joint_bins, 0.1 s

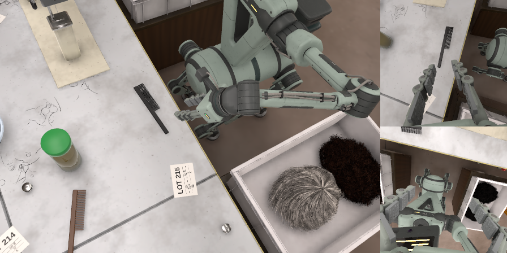R joints 164 13 -124 65 -23 115 -135, 401 -73 1126, 0 0 -100, 0 -100 0, 116. L joints -26 118 44 90 138 -80 -42, 542 307 917, 25 -49 -84, -89 -46 1, 38. Torso joints 122. Camera 803 621 1676, -29 -31 -90, -87 48 11

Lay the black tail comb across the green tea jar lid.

128 128 128 128 128 128 128 255 109 129 133 118 141 129 99 84 128
